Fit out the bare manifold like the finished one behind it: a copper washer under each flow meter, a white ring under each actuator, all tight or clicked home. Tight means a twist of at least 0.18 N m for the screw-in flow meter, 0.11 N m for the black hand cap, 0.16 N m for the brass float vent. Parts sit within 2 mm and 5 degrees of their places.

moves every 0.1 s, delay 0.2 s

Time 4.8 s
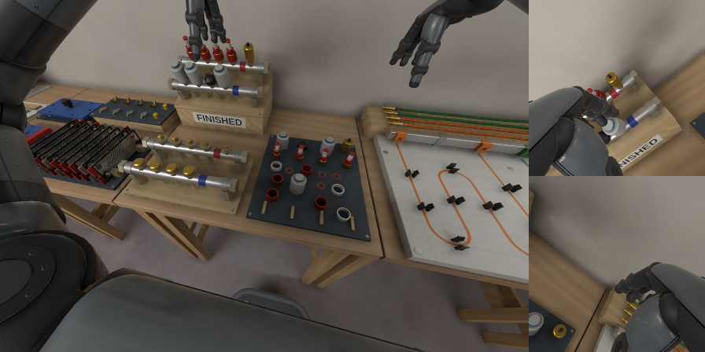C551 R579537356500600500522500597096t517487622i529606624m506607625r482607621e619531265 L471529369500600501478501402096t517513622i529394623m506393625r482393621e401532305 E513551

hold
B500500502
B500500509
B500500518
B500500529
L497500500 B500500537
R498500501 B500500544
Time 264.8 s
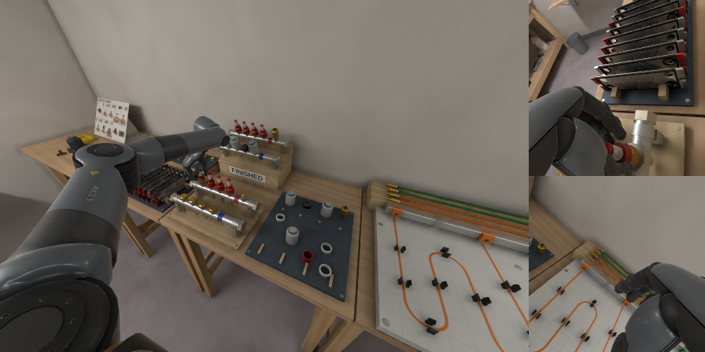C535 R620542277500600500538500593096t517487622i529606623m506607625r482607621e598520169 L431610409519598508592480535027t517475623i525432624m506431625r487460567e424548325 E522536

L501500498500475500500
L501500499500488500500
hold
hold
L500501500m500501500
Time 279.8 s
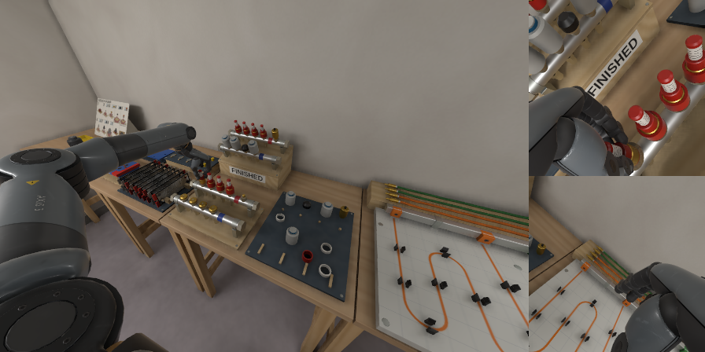C535 R620542277500600500538500593096t517487622i529606623m506607625r482607621e598520169 L433611409487598487433481428015t518470623i525440624m506438624r486458556e407545313 E522536

L500500501499504500500m500516492
L500500501499504500500
L500500501499505500500
L500500501499505500500
L500500501499504500500
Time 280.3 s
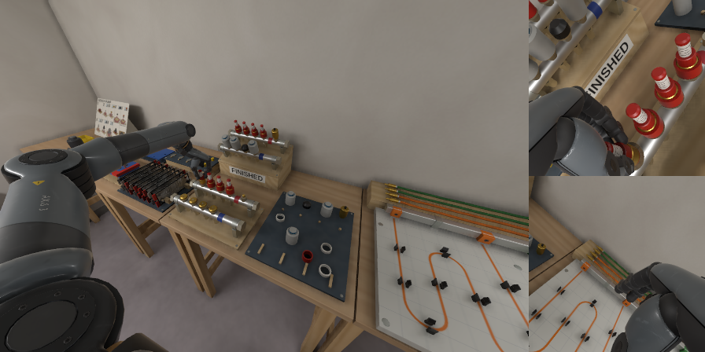C535 R620542277500600500538500593096t517487622i529606623m506607625r482607621e598520169 L433611409486598488427481434015t518470624i525440624m506438624r486458556e408546314 E522536

L500500501499504500500
L500500501499504500500t502462482m500516493
L500500501499504500500
L500500501500506500500
L500501500500510501500e507499506
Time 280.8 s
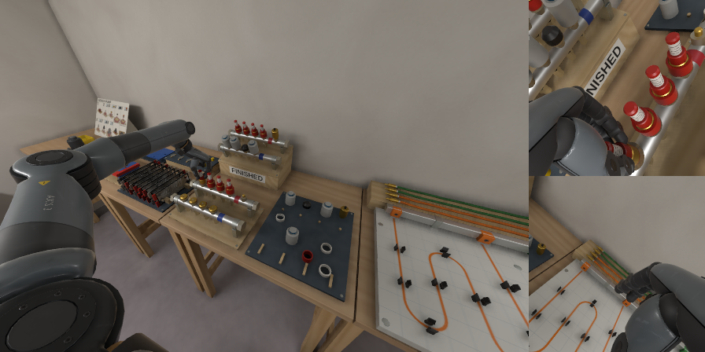C535 R620542277500600500538500593096t517487622i529606623m506607625r482607621e598520169 L433611409485598488422481440015t519470624i525440625m506438624r486458556e409547316 E522536

L500501501499511501500
L500501501498508500500
L500501501499506500500
L500501501499505500500t500463482m500515493
L500500501500498500500
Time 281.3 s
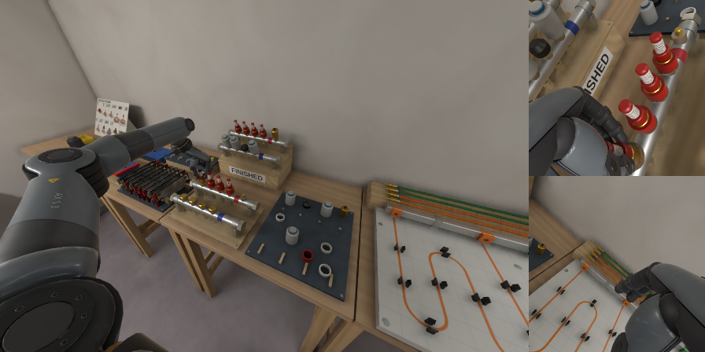C535 R620542277500600500538500593096t517487622i529606623m506607625r482607621e598520169 L432611409483598491414481453015t520470624i525439625m506438624r486458556e412547318 E522536

hold
hold
hold
L500501501
L500501501499504500500t499463482
L500501500499512500500
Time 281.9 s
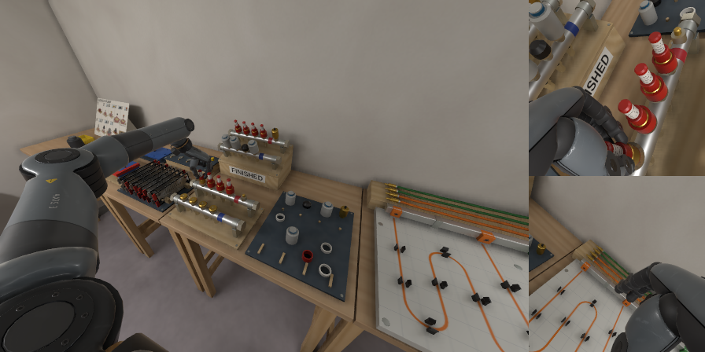C535 R620542277500600500538500593096t517487622i529606623m506607625r482607621e598520169 L433611409483598492414482452015t519470623i525439625m506438624r486458556e411547317 E522536

L500501499499513500500
L500501500498507501500
L501501500498503501500
hold
hold
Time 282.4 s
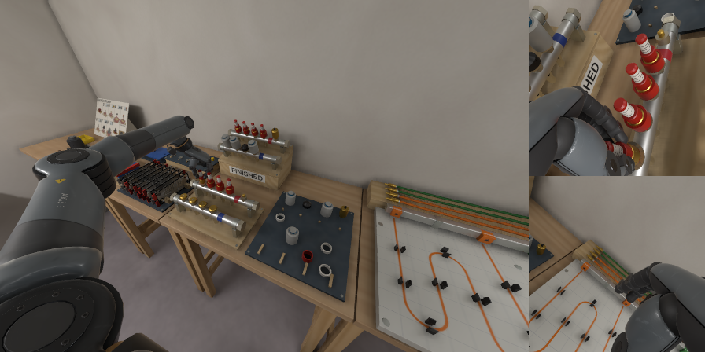C535 R620542277500600500538500593096t517487622i529606623m506607625r482607621e598520169 L432611409482598494408481465015t519470623i525439625m506438624r486458556e414549319 E522536

L500501499t498480493i499510497m500508497
Lt500501500i500501500m500501500
Li500499500m500499500
Lt500501500i500499500m500498500
Lt499501499i500498499m500497500
Lt499502500i500497500m500496501
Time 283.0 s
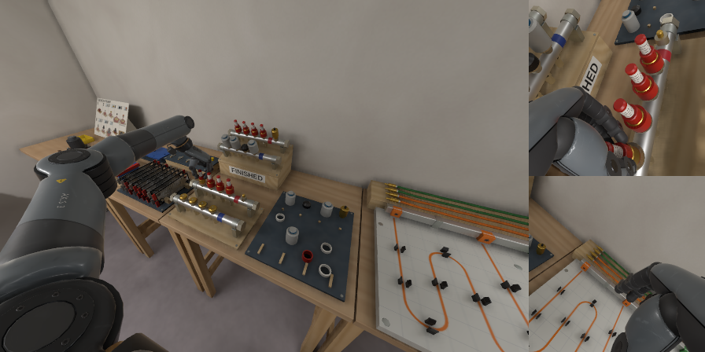C535 R620542277500600500538500593096t517487622i529606623m506607625r482607621e598520169 L432611409482598494408481465018t520472624i525438625m506438624r486458556e414549319 E522536

L500500499t498507500i501491500m500490501r500501504
Lt498505500i501493500m500488501r500502506
Lt498503500m500491501r500502508
L500499500m500499500
L500493500t499505500i501494500m500497500r500500504
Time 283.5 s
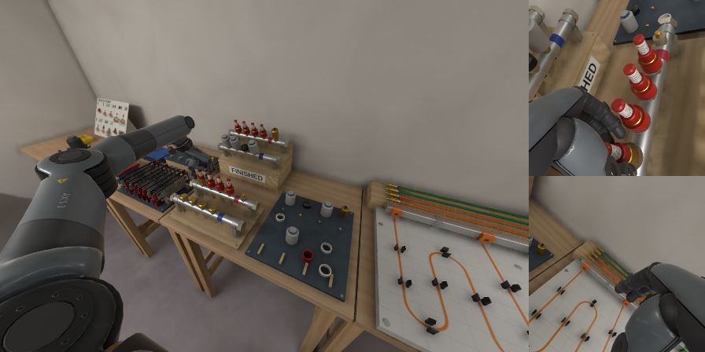C535 R620542277500600500538500593096t517487622i529606623m506607625r482607621e598520169 L432611409482598494408481466033t518478623i526429625m506427625r487459561e414549319 E522536

L500486500
L502478498
L506472495i500499500r500500501
L515472489500500499500
L524474482501500498500
